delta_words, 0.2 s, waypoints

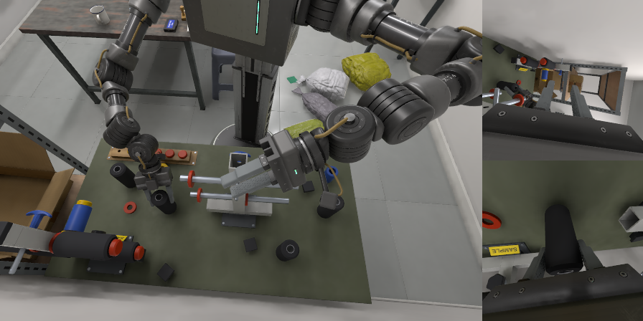R -281 784 239, 11 82 -57, 98 0 18, 57. L -14 374 141, -90 30 -31, -34 -93 11, 32. Base. Camera 884, 0 89 45, 100 0 0

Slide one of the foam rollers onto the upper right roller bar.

R right 1 up 25 near 1 tipnear 1 cw 1 tipright 4 close 10 L right 0 B500500500
